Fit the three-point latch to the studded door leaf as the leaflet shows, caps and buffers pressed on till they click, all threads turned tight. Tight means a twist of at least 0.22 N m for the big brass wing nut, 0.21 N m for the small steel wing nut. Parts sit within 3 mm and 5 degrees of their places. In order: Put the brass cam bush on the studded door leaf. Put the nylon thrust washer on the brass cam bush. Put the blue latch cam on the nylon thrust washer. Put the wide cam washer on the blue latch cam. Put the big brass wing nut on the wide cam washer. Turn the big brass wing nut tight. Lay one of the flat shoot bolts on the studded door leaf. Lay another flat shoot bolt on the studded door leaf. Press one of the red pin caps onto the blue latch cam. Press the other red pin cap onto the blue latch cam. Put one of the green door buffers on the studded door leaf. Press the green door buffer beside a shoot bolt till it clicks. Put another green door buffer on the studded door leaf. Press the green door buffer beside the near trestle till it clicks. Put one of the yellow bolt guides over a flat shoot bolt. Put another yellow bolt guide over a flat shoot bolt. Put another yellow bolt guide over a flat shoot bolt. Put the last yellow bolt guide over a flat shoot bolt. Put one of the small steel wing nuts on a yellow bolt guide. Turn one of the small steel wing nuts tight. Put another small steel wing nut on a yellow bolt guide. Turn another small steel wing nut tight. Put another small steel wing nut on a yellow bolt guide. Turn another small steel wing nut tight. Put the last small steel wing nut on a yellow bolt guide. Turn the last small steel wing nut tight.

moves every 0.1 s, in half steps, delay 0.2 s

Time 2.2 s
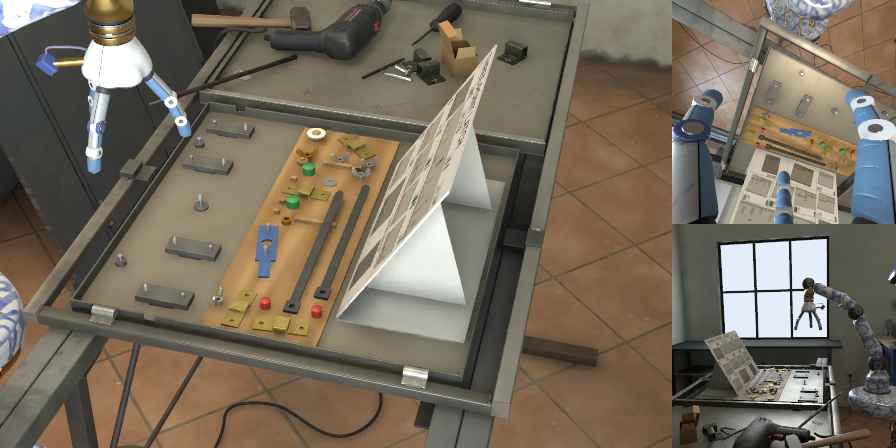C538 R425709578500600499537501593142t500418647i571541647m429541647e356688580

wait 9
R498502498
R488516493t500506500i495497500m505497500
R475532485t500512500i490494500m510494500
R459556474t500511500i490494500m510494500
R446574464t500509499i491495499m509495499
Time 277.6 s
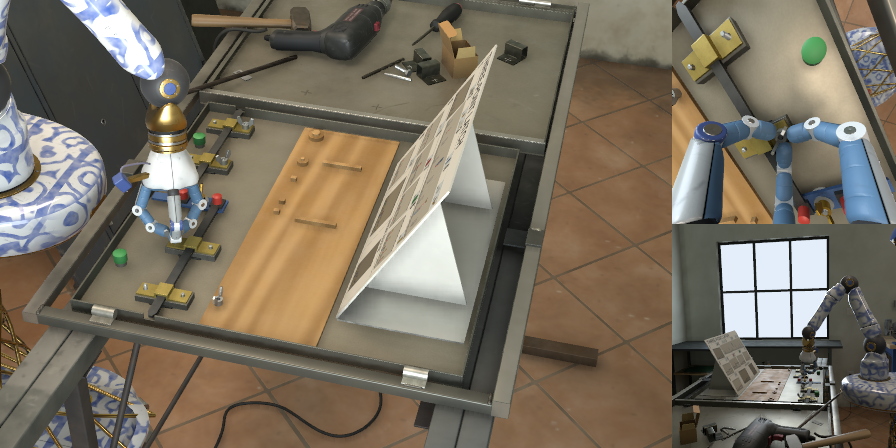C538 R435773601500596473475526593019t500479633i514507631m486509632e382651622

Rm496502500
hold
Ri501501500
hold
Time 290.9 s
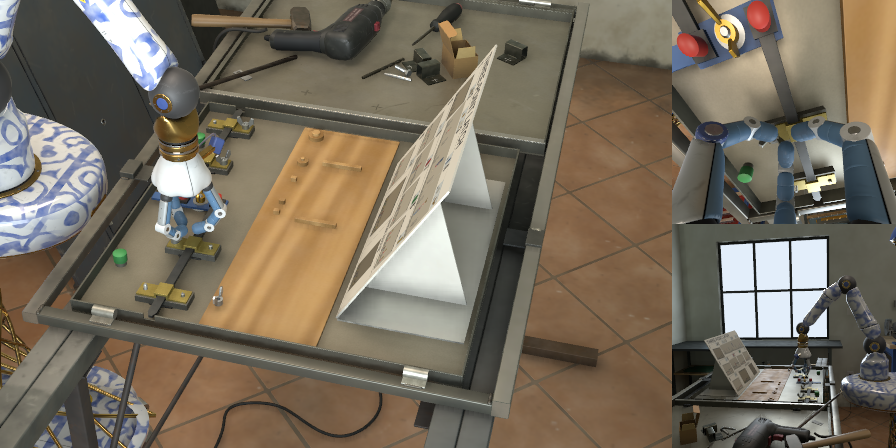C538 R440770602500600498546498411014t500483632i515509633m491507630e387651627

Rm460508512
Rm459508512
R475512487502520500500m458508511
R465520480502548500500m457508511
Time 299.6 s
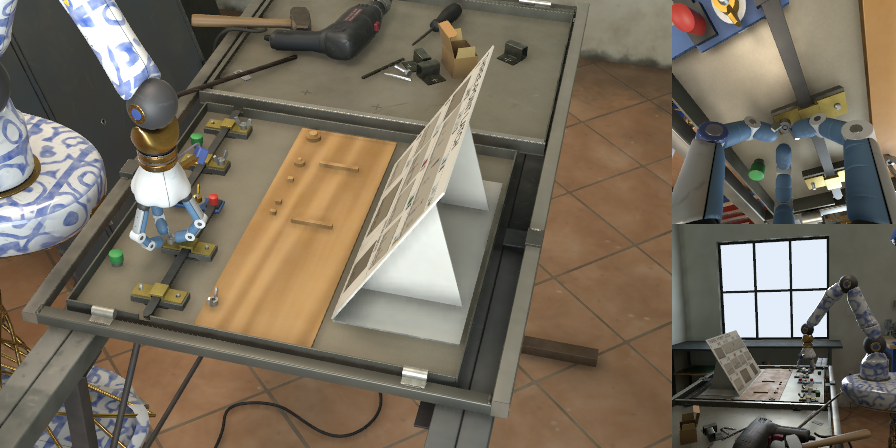C538 R432772599500600501538501407019t500484632i518508634m485508633e386651628

R504494496500440500500t500495501i493503496
R504488496500456500500t500499501i496501497m499500500
R502484498500476500500t500501500i497501498
R500482500t500502500i499501499
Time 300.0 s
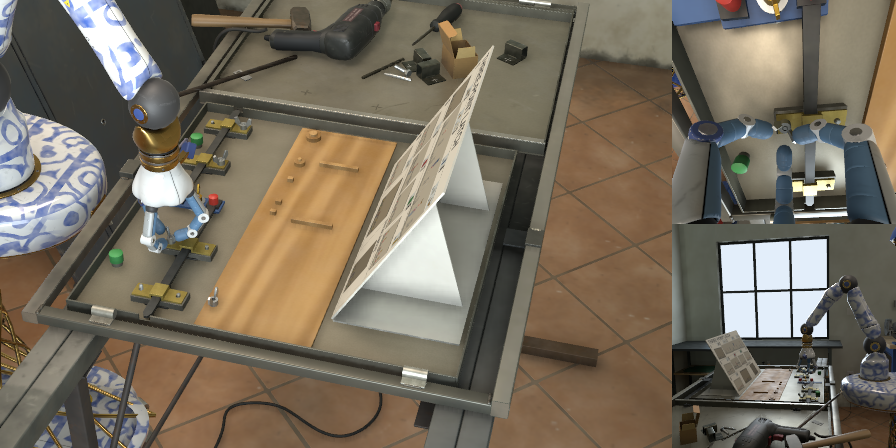C538 R433772599500600501566501425024t500478633i513512631m483510633e385651627

R500478500i505498502
R502476496i507497503
R509486484500494500500i506498503
R521496467500486502500
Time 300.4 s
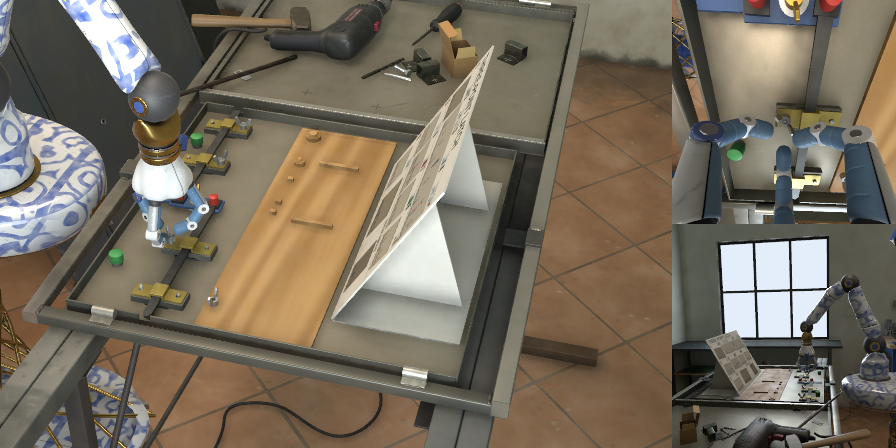C538 R433768599500600501574501433023t500479633i511513630m482510633e383650628

R534500446500478500500
R545500432500470500500i501500500
R552502416500462500500
R558504407500458500500
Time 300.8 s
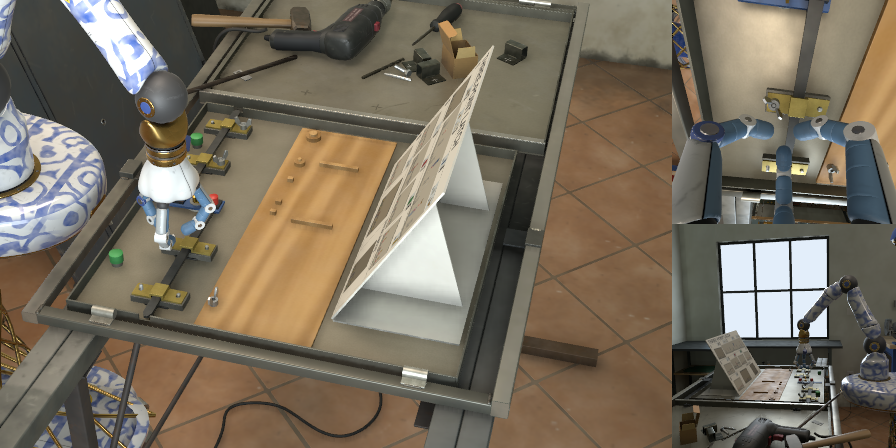C538 R438766591499600501581501442025t500479633i517510633m482510633e388653622

R556508411500460498500
R549512422498466498500
R535516442498474498500
R524516461498482498500
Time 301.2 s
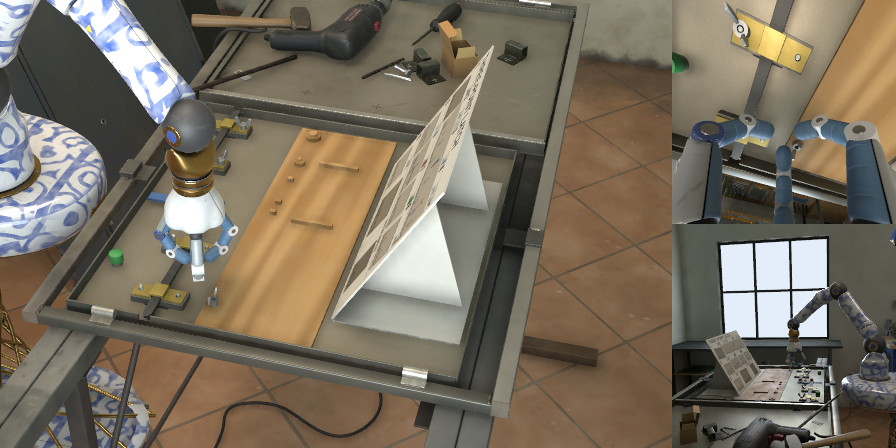C538 R449767575498600502593502464025t500479633i518510632m482510633e395660613

R513508479
hold
hold
hold
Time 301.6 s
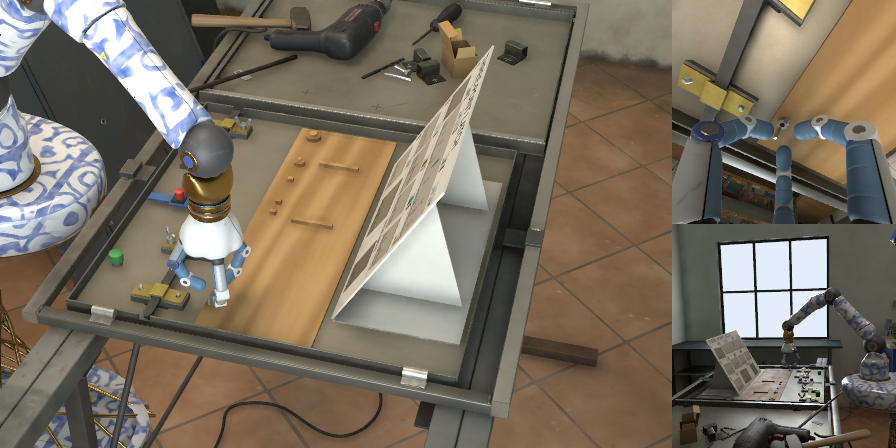C538 R454770566499600501597502477025t500479633i518510632m482510633e400666607

hold
R498506500
R496514500498500498500
R496520500
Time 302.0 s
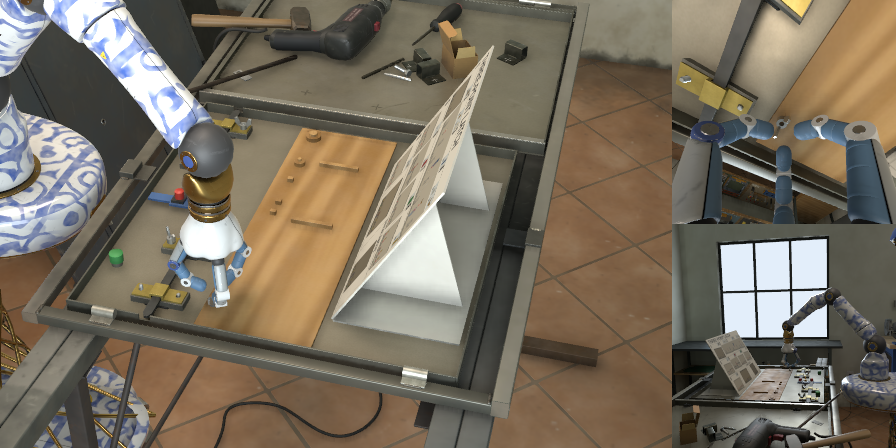C538 R454770565499600500597501477025t500479633i518510632m482510633e400666607

R498522500
R500520500
R498516500
R498508500
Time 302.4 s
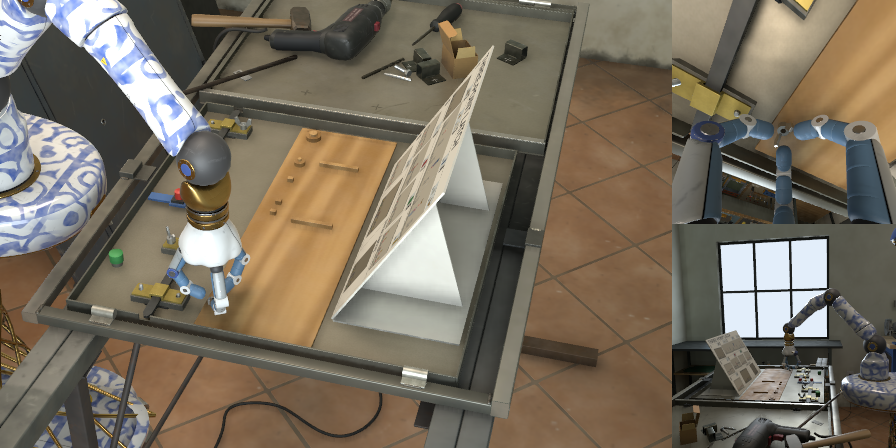C538 R454774565500600500597500477025t500479633i518510632m482510633e400666606

hold
hold
Rt500503499i498499500m503498499
Rt500506499i496497500m505497499
Rt500505500
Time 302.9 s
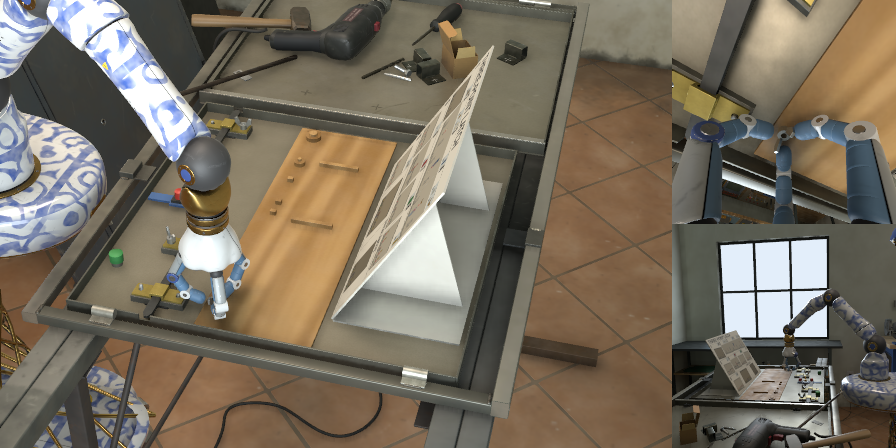C538 R454775565500600500597500477025t500479633i518510632m482510633e401667606

Rt500504500i496497500m504498500
Rt500504500i496498500m504498500
Rt500504500i496498500m504498500
Rt500499500i495497500m504498500
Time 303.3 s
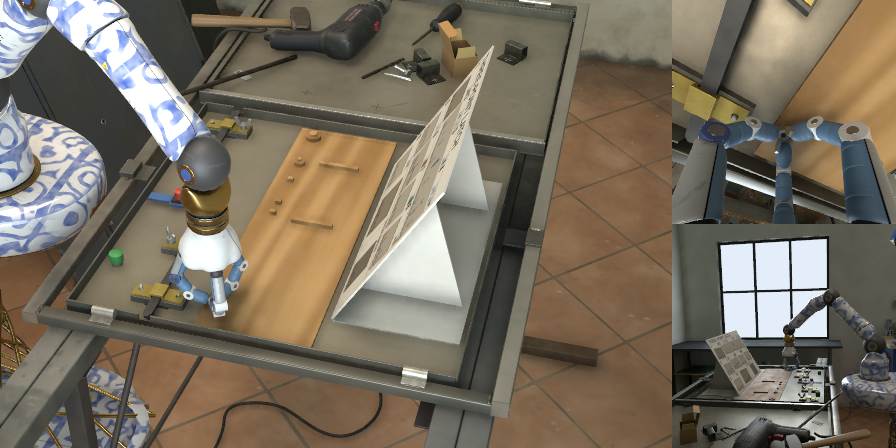C538 R454775565500600500597500477014t500485633i513507633m487507632e401667606

Rt500501499i498498498m501499499
Rt500505497i494496495m504497496
Rt500505497i497497496m503498497
Rm502499498
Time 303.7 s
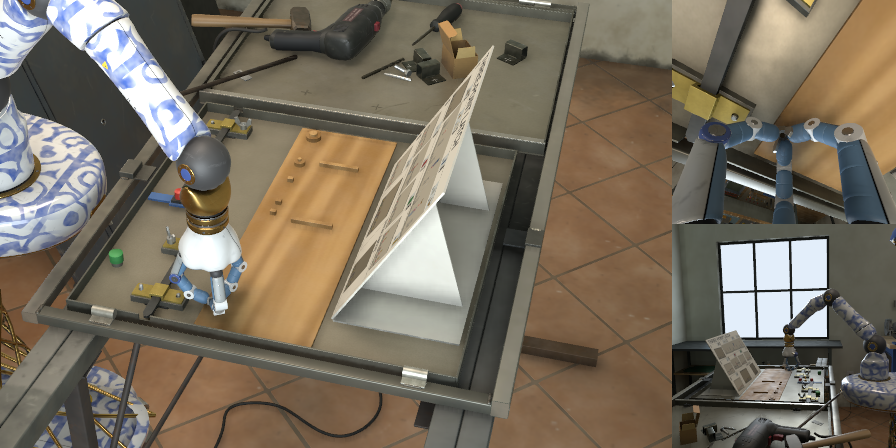C538 R454775565500600500597500477009t500485633i511507633m491506632e401667606

hold
Rt500503498m501498499
hold
hold
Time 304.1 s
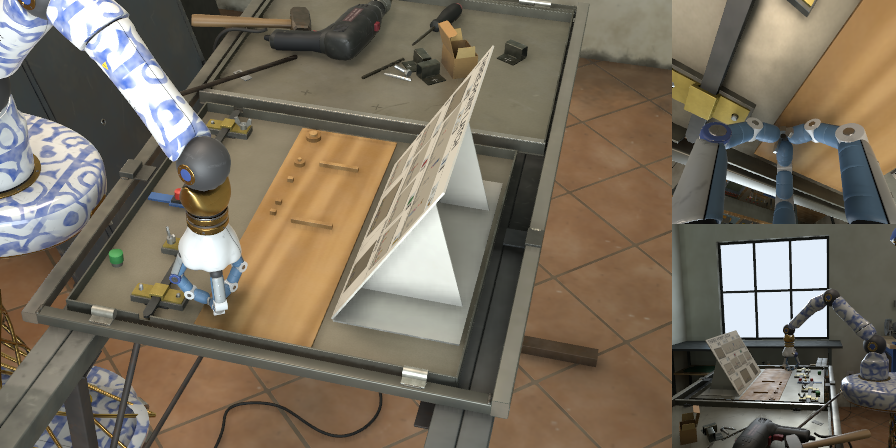C538 R454775565500600500597500477009t500486632i510507632m491506631e401667606

R500494500
R498486500
R484476505
R464468508500502500500t500504497i498495498m502498499
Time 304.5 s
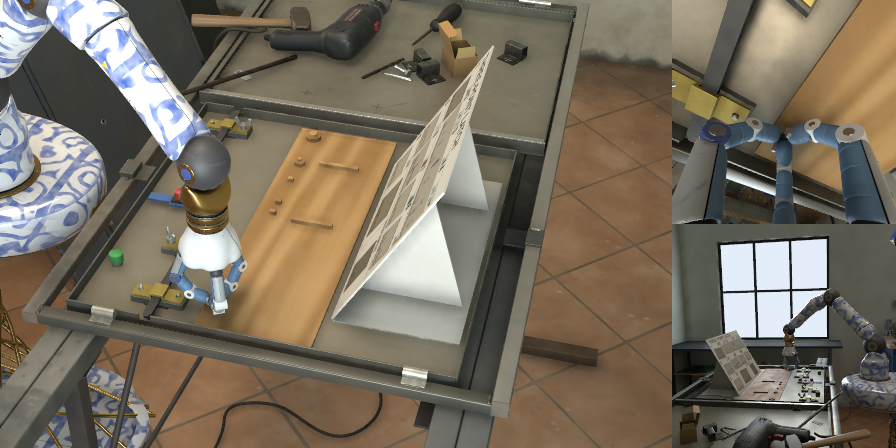C538 R454774565500600500597500477008t500486633i510507632m491505631e400666606

R439464513t500506497i497495497m503497498
R419466518500504502500i496494497m504497498
R409480520500504502500t500507496i495494496m504496497
R411496518500506502500
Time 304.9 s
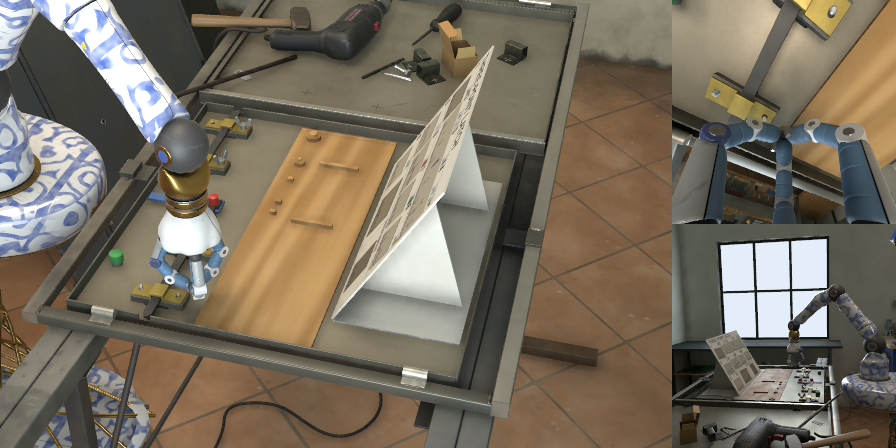C538 R444768567500600499597500476008t500486633i510507632m491505631e395661609

R427510515t500508495i494493495m505496496
R448514510502502502500t500509494i494492494m506495495
R474510505
Rt500510493i493491493m507495494
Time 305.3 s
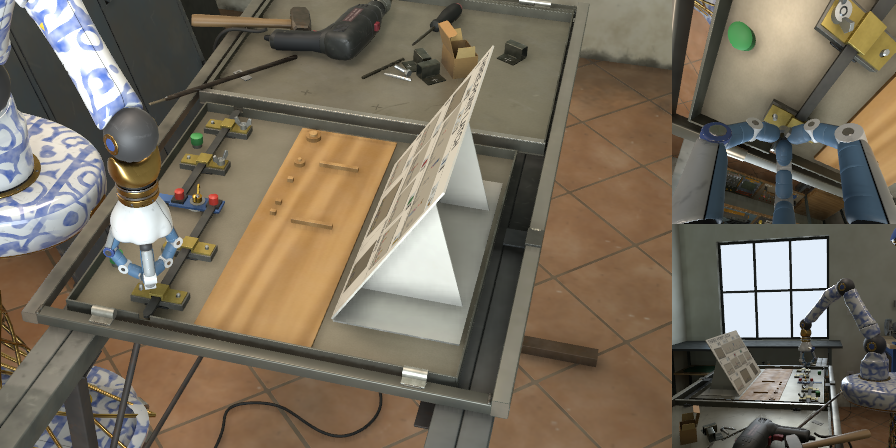C538 R427769571500600499596500473008t500486633i510507632m491505632e383654615

hold
hold
hold
R500502502498500508500
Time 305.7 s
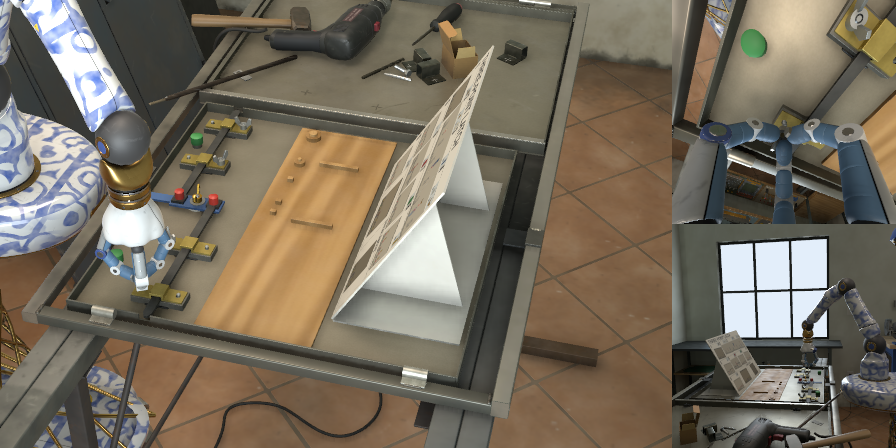C538 R426769571499600500596501473008t500486633i510507632m491505631e383653615

R502502502499500516500
R504504502497500518500
R502504502497500518500
R500504502497500518500
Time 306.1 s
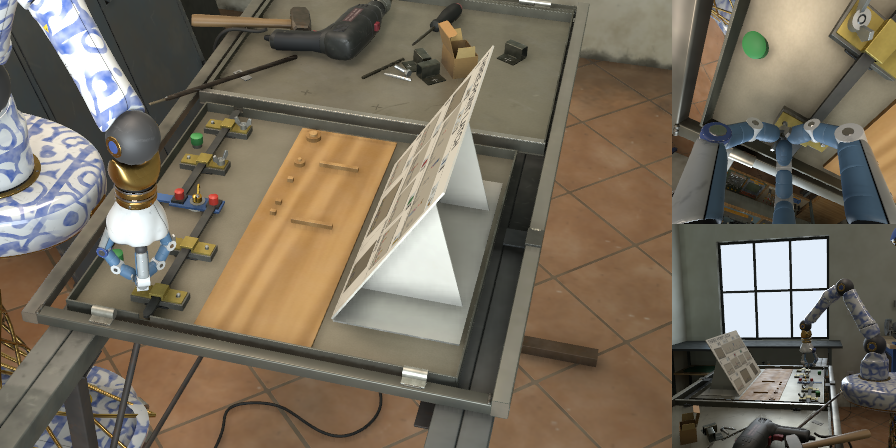C538 R426769572492600499596507473008t500486633i510507632m491505631e385654615

R502504502497500518500m506495495
R502504500499500512500
Rt500510492
Ri494490494
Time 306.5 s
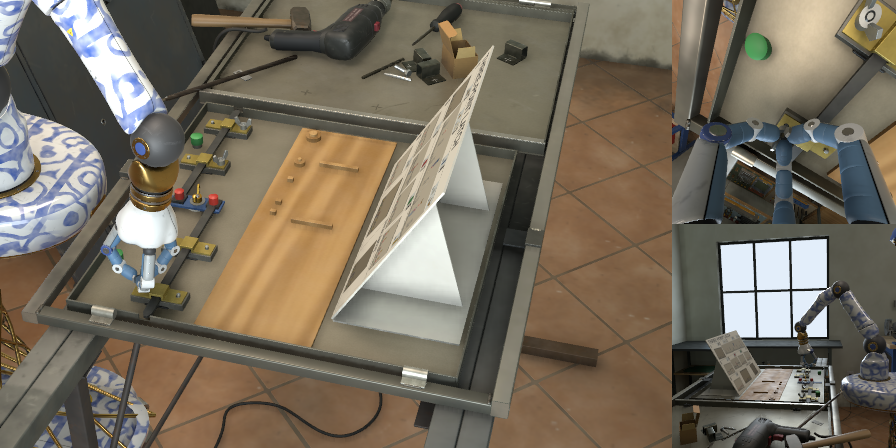C538 R426770572480598497594518473008t500486633i510507632m491505631e391657615

R500500500
hold
hold
hold
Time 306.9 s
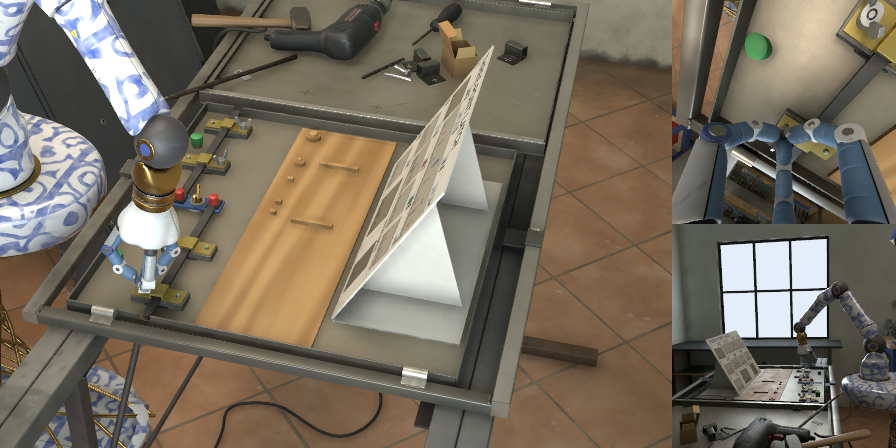C538 R426771572479598497594519473008t500486633i510507632m491505631e392658614

R500500500
R502502500
R502504500
R502506500
R500506500i495490494m505495496
R500506500
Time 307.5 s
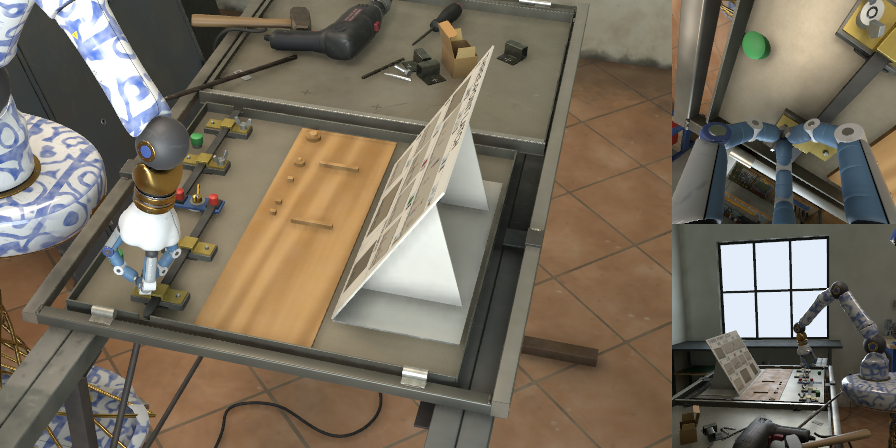C538 R426771572479598497594519473008t500486633i510507632m491505631e393658614

R500506500
R500508500
hold
R500500500
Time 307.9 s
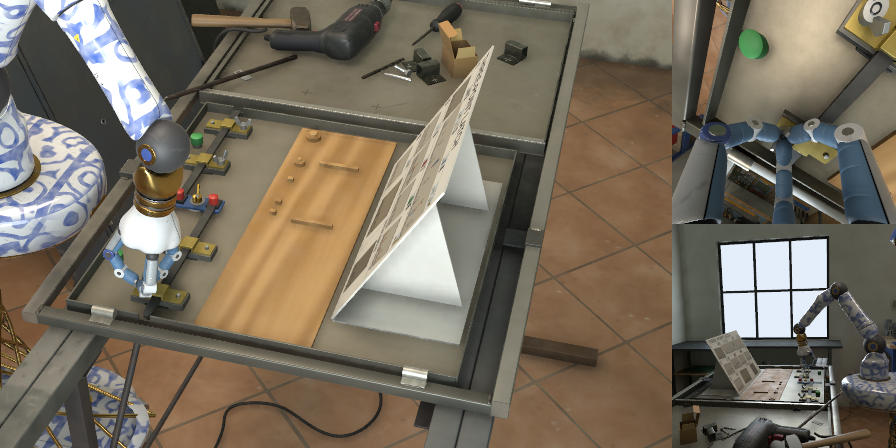C538 R426772572479598497594519473008t500486633i510507632m491505631e393658614

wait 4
Rt500511491i496490495m505496497
Rt500510492i494494495m504496497
Rt500505497i498496498m502498499
Rt500499500i501500500m499500500
hold
Rt500498500i502501500m498501500
Rt500497500i503502500m497502500
Rt500495500i504502500m496503500
Rt500491500i508505501m490506501
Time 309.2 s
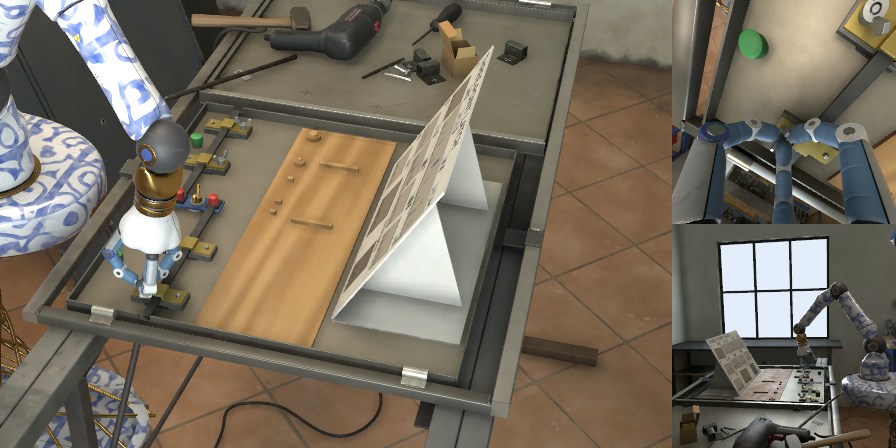C538 R426772572479598497594519473011t500484633i511507632m490505631e393658614

Rt500489501i511506501m488507501
Rt500492500m490506501
hold
Rt500499499
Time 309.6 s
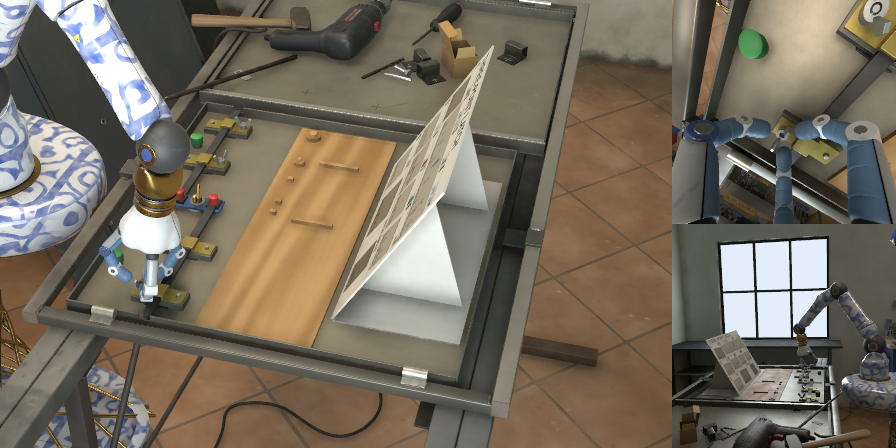C538 R426772572479598497594519473033t500474633i520512633m480512632e393658614

hold
R496494502501492484500
R490490504506480462500
R480488509506482464500
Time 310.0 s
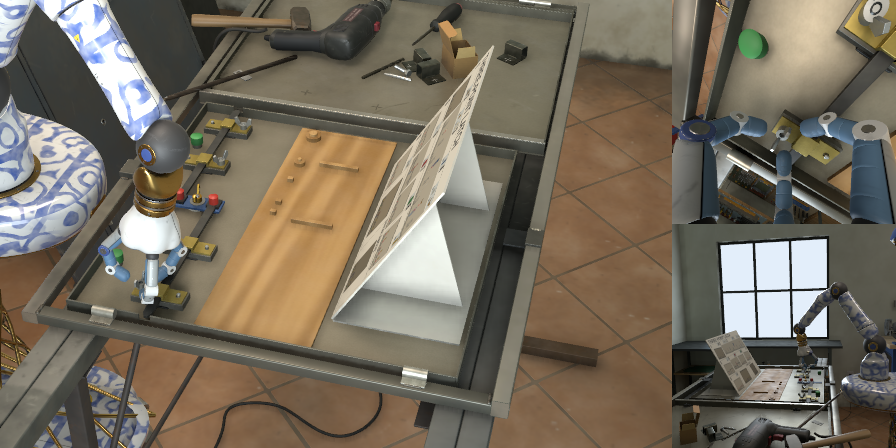C538 R426772572480598497595518473040t500471632i524514633m476514633e393658614

R475494515505490482500
R478500507
R481500487
R503500468
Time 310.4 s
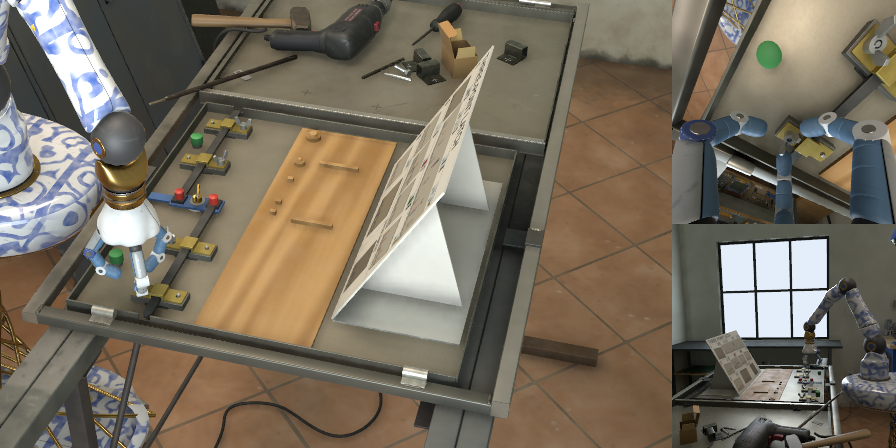C538 R423771574500600500599500484040t500472632i524514633m476515633e381653615

R534500460m500499500
R545500482
R535500516
R514500543
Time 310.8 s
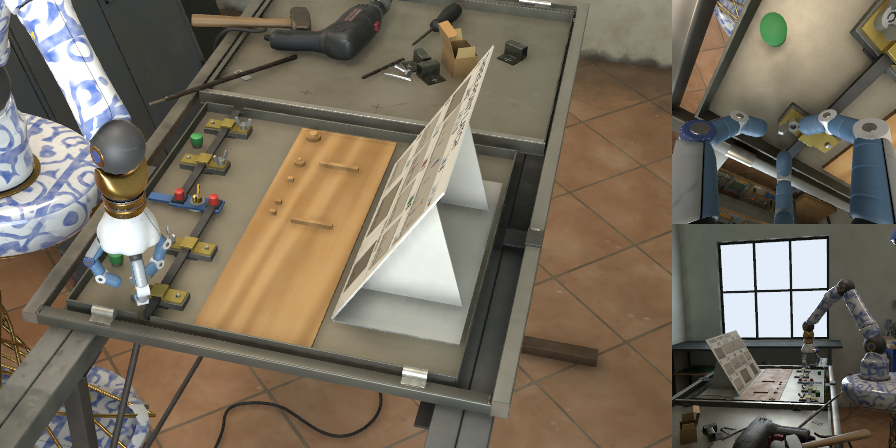C538 R426771568499600500599501484041t500472632i526512633m476514633e383654612

R500500550
R477500529t500501500
R450500498
R455498474
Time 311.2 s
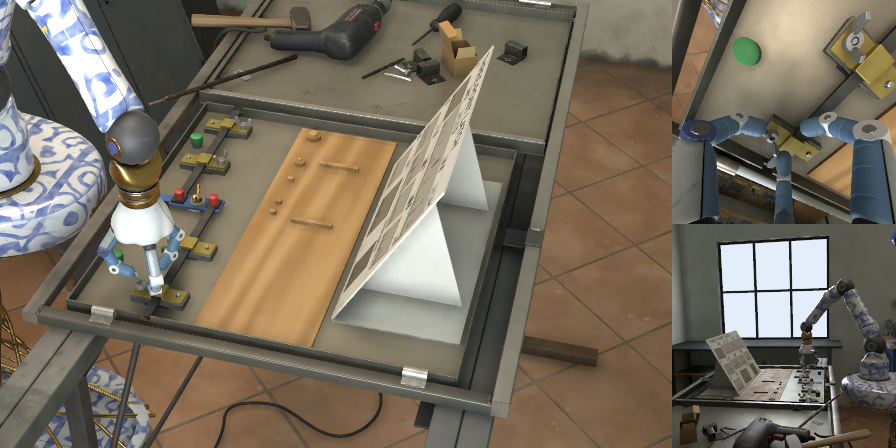C538 R428771576499600500599501484040t500471633i524514633m476514633e385654615

R482500465500502500500
R518500463m500497499
R541500466
R542500494
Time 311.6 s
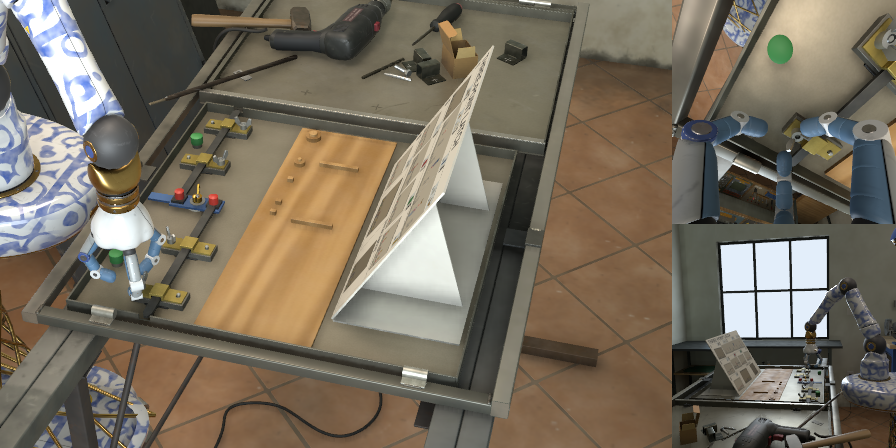C538 R422771571500600500599500483040t500472632i525513633m475514633e381653614

R530502535
R504500552
R486498541
R464500512m500501500
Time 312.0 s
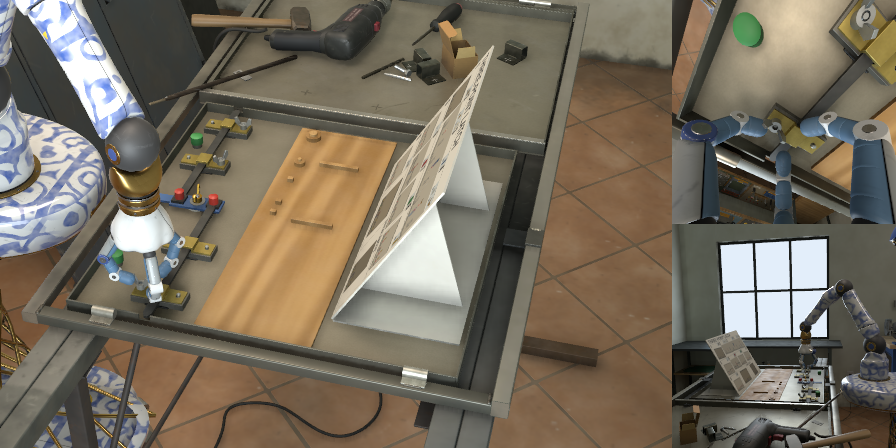C538 R429771574499600499599500483040t500472633i524514633m476513632e385654614

R447500486
R465500470m500498500
R504500460
R535500466m500498500
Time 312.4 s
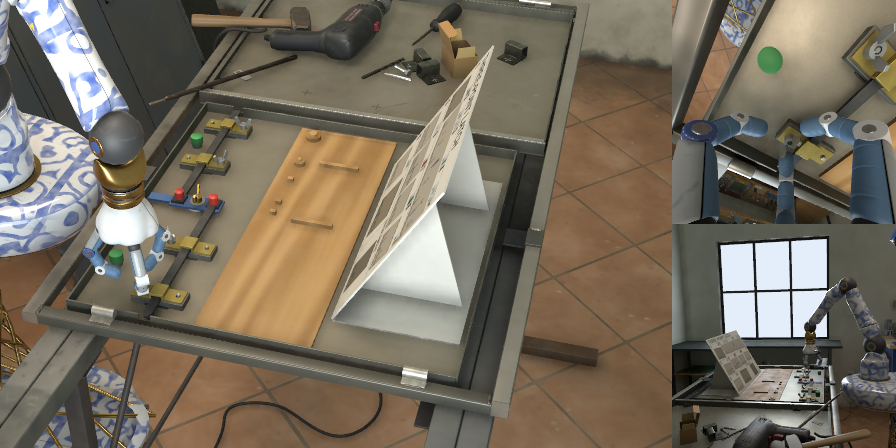C538 R422771574500600499599500483041t500472633i524514633m476517632e382653616

R541500480
R533500513
R522500547
R496500550
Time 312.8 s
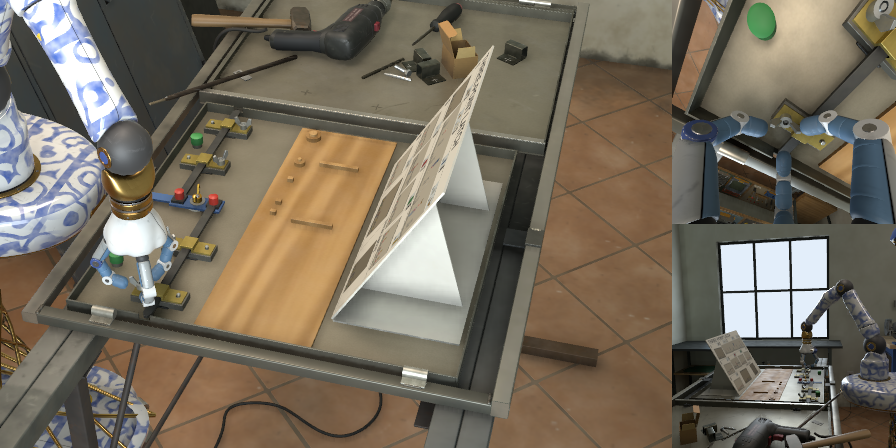C538 R428771569499600500599501483040t500472633i525514633m476514632e385655612

R473500527
R456500496
R453500478
R480500467
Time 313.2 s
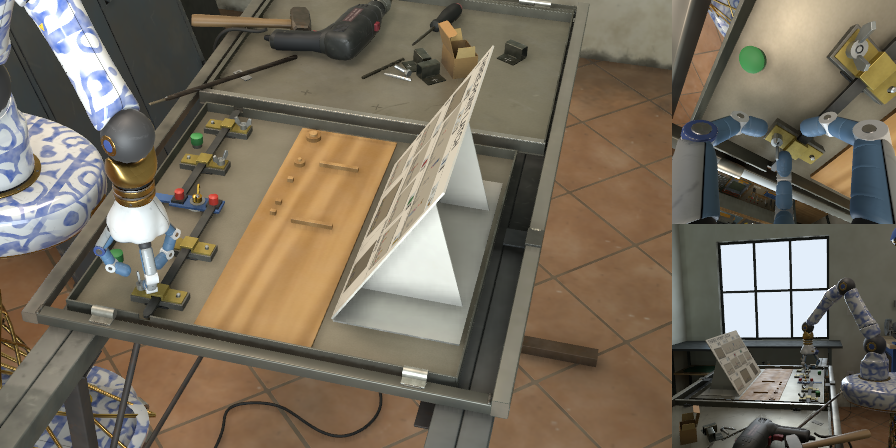C538 R426771576500600499599500483040t500472633i524514633m476515633e384653616

R522500459
R543500472
R540500498
R525500529
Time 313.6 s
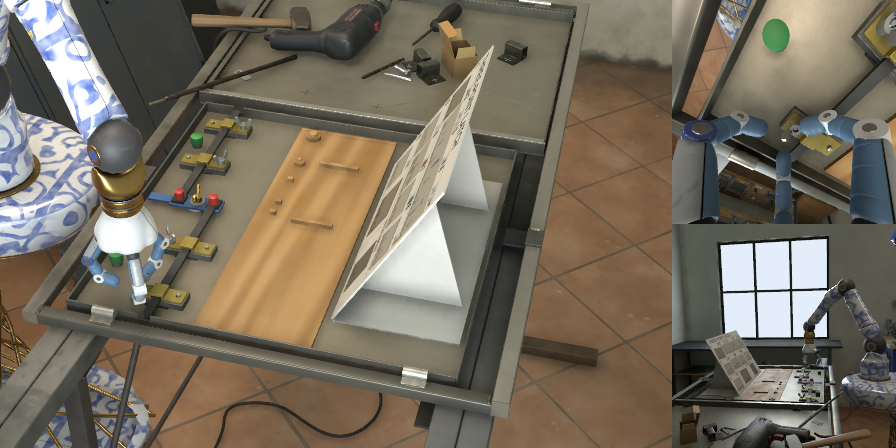C538 R425771569499600500599501483040t500472633i526512633m475514633e383654613

R512500551
R488500543
R459500514
R451500482
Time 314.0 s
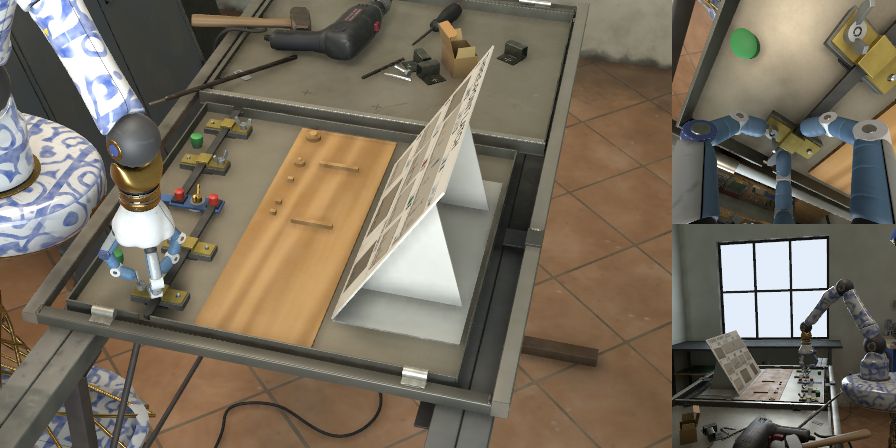C538 R429772575500600500599500483040t500471633i524514633m475514633e385654614

R467500471
R500500464
R534500460
R543500480
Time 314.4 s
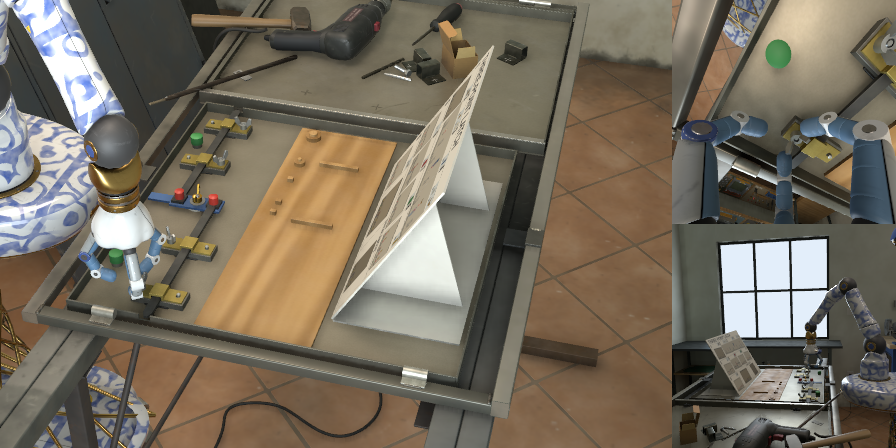C538 R422772572500600500599500483040t500472633i524514633m475514633e382653615

R535500516
R516500543
R500500550
R475500529
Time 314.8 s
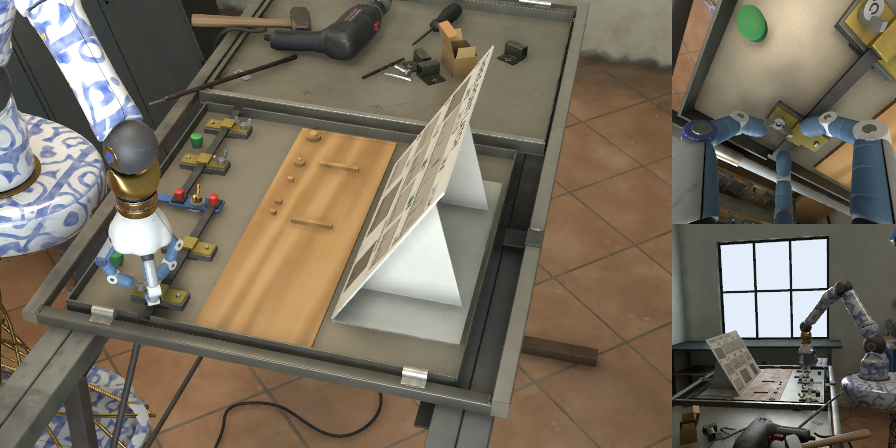C538 R429772571499600500599501483040t500472633i524514633m475514633e386655612

R450500498
R455498474
R484498465
R518500463
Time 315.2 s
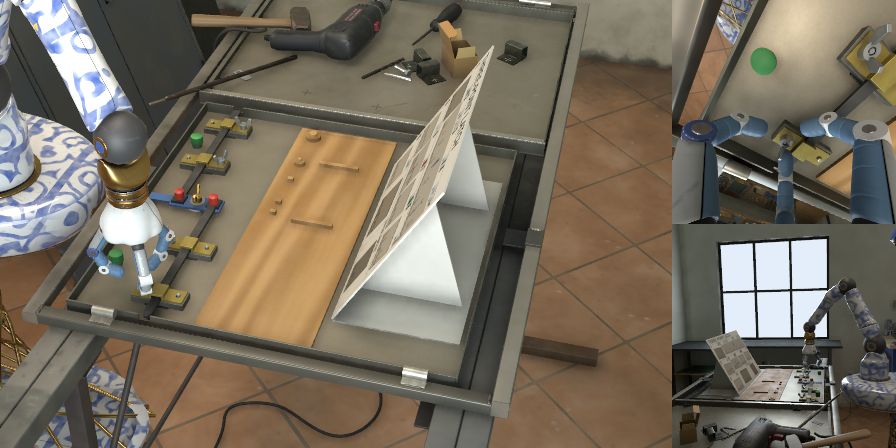C538 R422772574500600499599500483040t500472633i524514633m476516633e382653615

R541502466
R542500496
R530500535
R504500552
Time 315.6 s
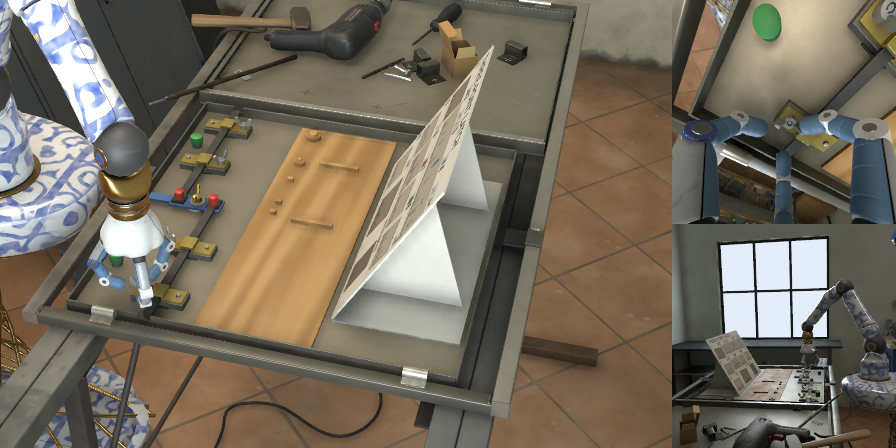C538 R427772568499600500599501483040t500472633i526513633m475514633e384655612

R486500541
R465500514
R447500486
R464500468m500498500
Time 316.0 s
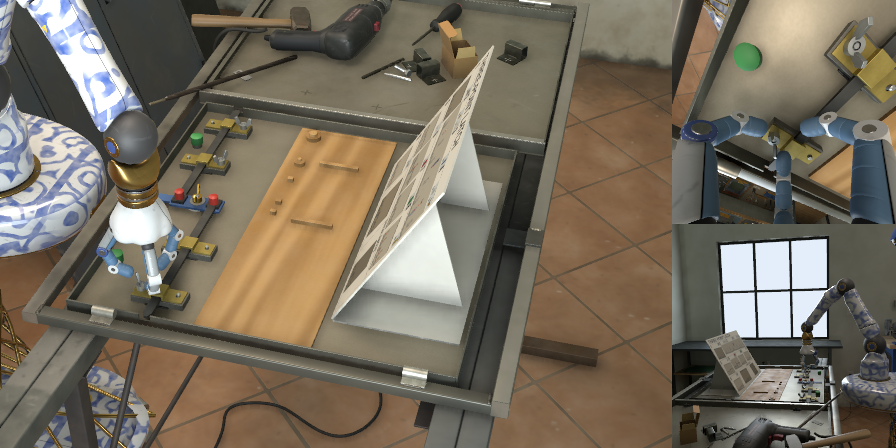C538 R427772576500600499599500483040t500472633i524514633m476514633e385654615

R502500460
R535500466
R543500480
R535500512
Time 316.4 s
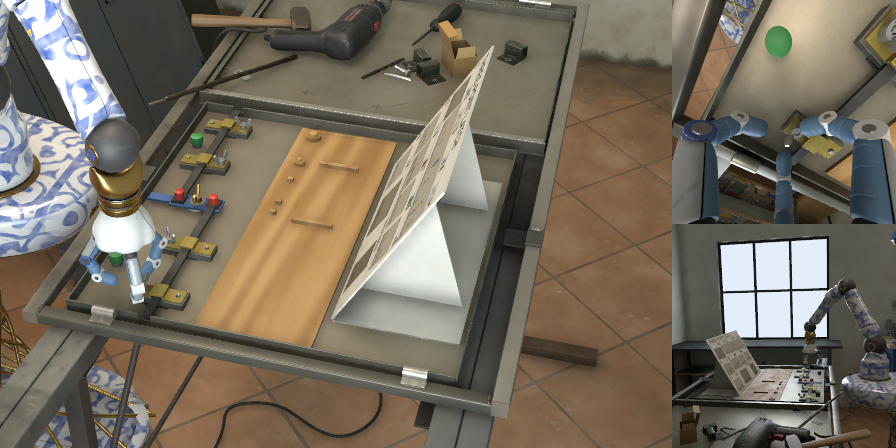C538 R425772569499600500599501483040t500472633i526512633m476514633e384655612

R520500547
R496500550
R471500527
R456500496
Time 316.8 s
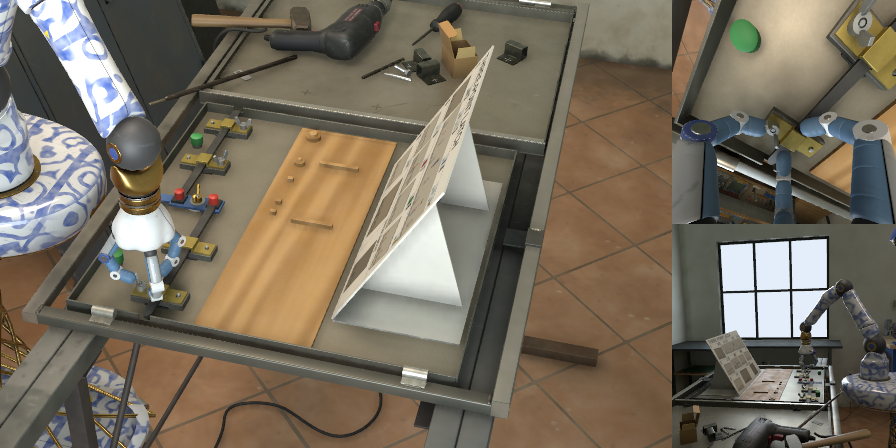C538 R429772575499600499599500483040t500472633i524514633m476514633e385654615

R453500478
R482500467
R522500459
R543500472
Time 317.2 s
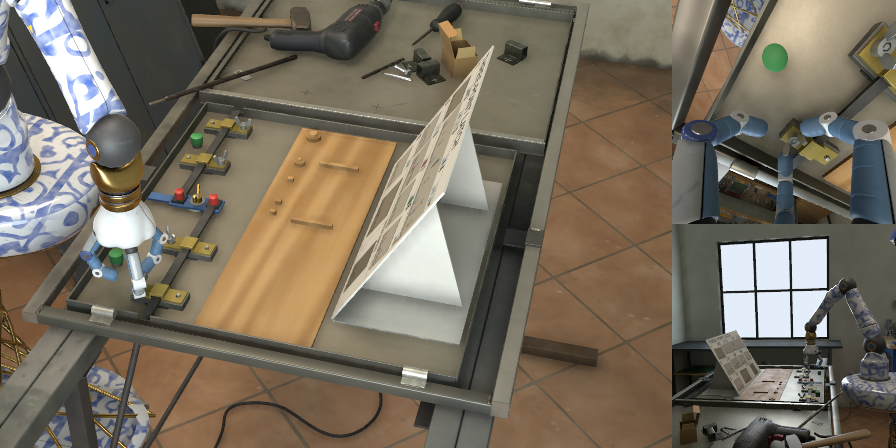C538 R421772573500600500599500483040t500472633i524514633m476515633e382653615

R540500498
R525500529
R512500551
R506500548
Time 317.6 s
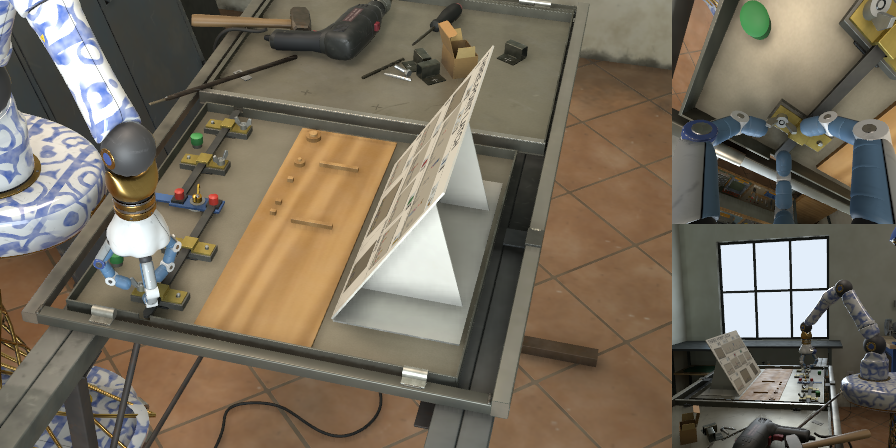C538 R428772570499600500599501483040t500471633i524514633m476514633e386656612

hold
hold
hold
R496500496t500501500i499499500m501499500
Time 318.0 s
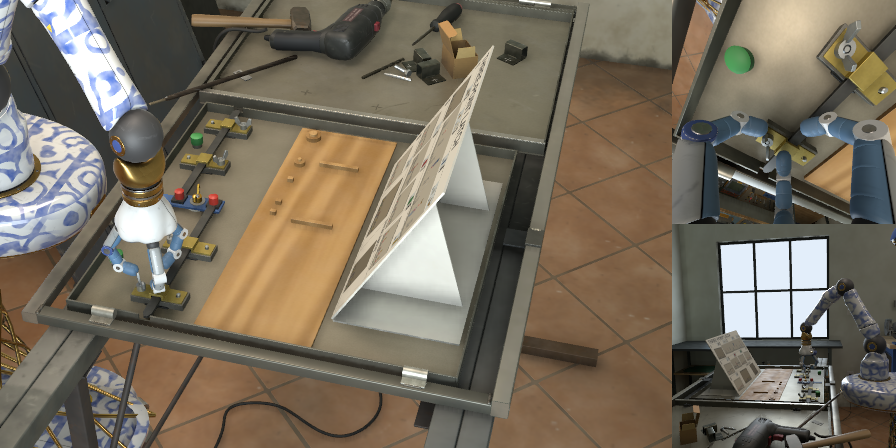C538 R429772577500600499599500483040t500472633i524514633m476514633e385654616

R492500492t500507500i494496500m506497500
R489500488500494500500t500508500i493496500m507496500
R491498488500484500500t500504498i493496496m507496496
R494498490500484500500t500509494i487492490m513492490
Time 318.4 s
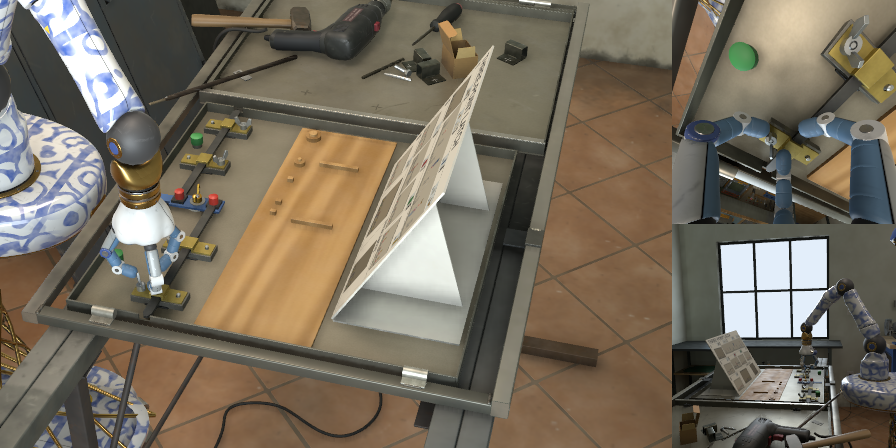C538 R428772575500600500599500485030t500477633i520511633m480512633e385654615

R496500494500494500500t500514489i481489483m519489483
R498500496500516500500t500510494i488493491m512493491
R502500498500540500500i495498498m505497498
R506500496500574500500i496499500
